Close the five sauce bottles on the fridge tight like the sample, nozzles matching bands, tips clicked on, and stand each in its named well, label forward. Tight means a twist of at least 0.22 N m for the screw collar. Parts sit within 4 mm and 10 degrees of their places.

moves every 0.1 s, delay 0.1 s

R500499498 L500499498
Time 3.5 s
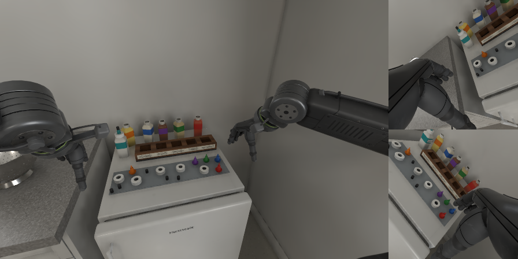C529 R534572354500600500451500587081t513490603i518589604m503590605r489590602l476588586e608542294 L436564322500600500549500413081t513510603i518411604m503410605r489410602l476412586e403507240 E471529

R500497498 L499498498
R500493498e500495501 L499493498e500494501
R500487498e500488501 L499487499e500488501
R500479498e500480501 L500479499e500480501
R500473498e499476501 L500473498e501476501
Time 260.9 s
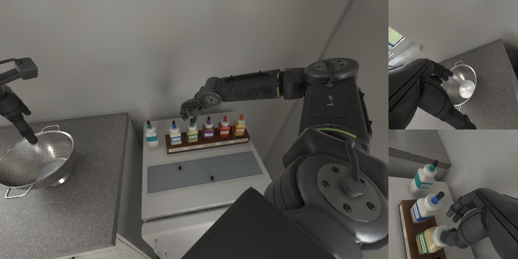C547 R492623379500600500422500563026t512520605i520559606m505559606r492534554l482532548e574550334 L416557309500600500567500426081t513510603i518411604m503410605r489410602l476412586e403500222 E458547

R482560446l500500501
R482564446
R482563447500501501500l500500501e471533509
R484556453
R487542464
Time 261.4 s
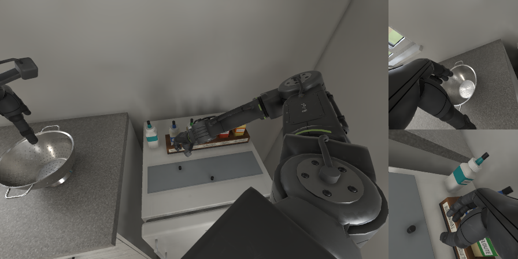C547 R484652355500600500423500564026t512520605i520559606m505559606r492534555l482532550e563563338 L416557309500600500567500426081t513510603i518411604m503410605r489410602l476412586e403500222 E458547

R492526477
R497512488
hold
R500500498
hold
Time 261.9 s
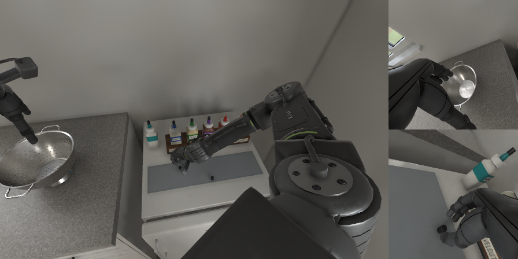C547 R482659349500600500423500564026t512520605i520559606m505559606r492534555l482532550e560568338 L416557309500600500567500426081t513510603i518411604m503410605r489410602l476412586e403499222 E458547

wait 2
R500506499t500504500i500497500m500496500
R501512499t500507500i500494500m500494500
R501515499i500494500m500494500
R500513499t500506500i500494500m500493500
R500508498t500506500i500494500m500494500
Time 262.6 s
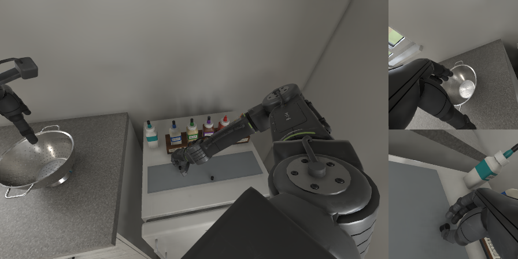C547 R482662349500600500423500564014t512526605i520553606m505553606r492534555l482532550e558571338 L416557309500600500567500426081t513510603i518411604m503410605r489410602l476412586e403500222 E458547

Rt500506499i500494499m500493499
R500500498t500506499i499493499m500493499
Rt500504499i499498500m500498499
Rt501508497i499497499m499497498r500500499l500501499
R500498499t501514495i499496498m499495497r500500497l501500498
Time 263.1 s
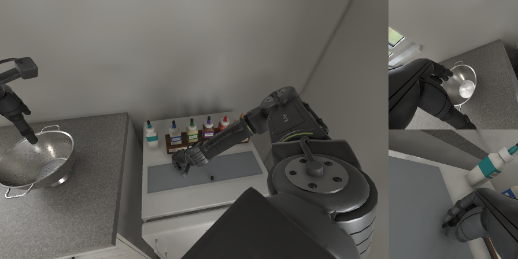C547 R482664349500600500423500564006t512529605i520548606m506547606r492534555l482532550e558571338 L416557309500600500567500426081t513510603i518411604m503410605r489410602l476412586e403500222 E458547

R502493500t501514495i499494497m499494496l501500498
R505486503m500493497r500500498l501500498
R515473511t501512496m500494497r500500498l501500498
R525462520r500500498l500500498
R537452530
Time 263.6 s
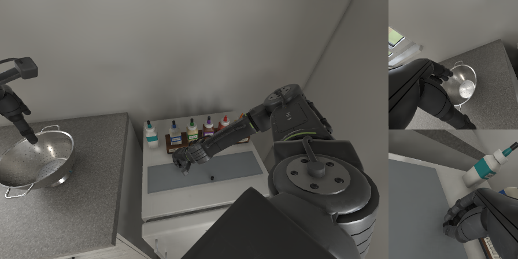C547 R485658352500600500423500564004t513531604i521548605m505547605r492534552l483533547e564566337 L416557309500600500567500426081t513510603i518411604m503410605r489410602l476412586e403499222 E458547

R544449536r499500498l500500498
R548448539
R548448540r500500498l500501498
R548448540
R548450541
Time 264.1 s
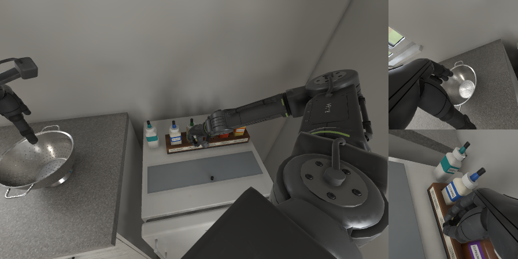C547 R504637368500600500423500564004t513531604i521548605m505547605r492534549l482533544e583553328 L416557309500600500567500426081t513510603i518411604m503410605r489410602l476412586e403500222 E458547

R548456540i498494498r500501499l500501499
R548464540
R548477539
R545488536
R535496529t500512496r499501499l500501500
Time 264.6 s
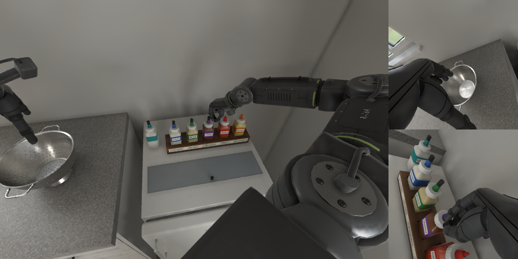C547 R525621386499600500423500564004t513531604i520548605m505547605r492535548l482534543e591552321 L416557309500600500567500426081t513510603i518411604m503410605r489410602l476412586e403500222 E458547

R525499520
R513500510
hold
R501499499
hold
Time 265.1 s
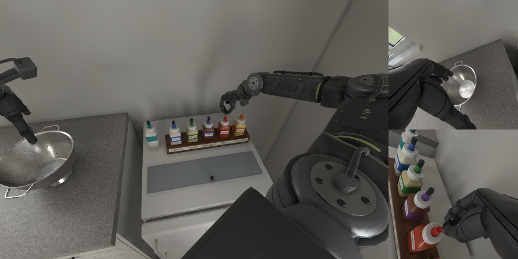C547 R533621393500600500423500564004t512531604i520548605m505547605r491536547l482535543e590552321 L416557309500600500567500426081t513510603i518411604m503410605r489410602l476412586e403500222 E458547

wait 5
R500498498
hold
hold
R500501497
R500504497
R501507497
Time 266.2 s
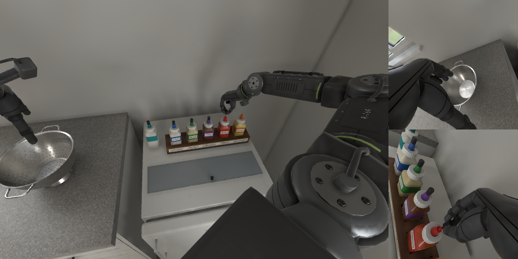C547 R533621393500600500423500564004t512531604i520548605m505547605r491536547l482535543e591552321 L416557309500600500567500426081t513510603i518411604m503410605r489410602l476412586e403500222 E458547

R500507498
R500508498
R500508498
R500506498
hold
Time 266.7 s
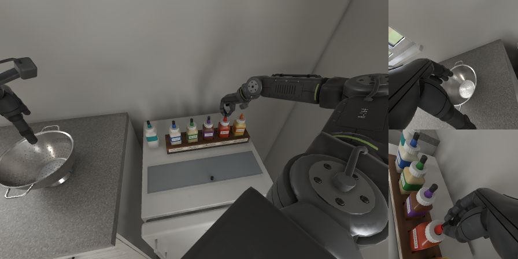C547 R534625393500600500423500564004t512531604i520548605m505547605r491536547l482535543e590552322 L416557309500600500567500426081t513510603i518411604m503410605r489410602l476412586e403500222 E458547

hold
hold
R500499498500499500500t499509497i499495498m500496498
R500499499500498500500t500503499i500498499m500499499
R500499499500499500500t500499500i500501500m500501500
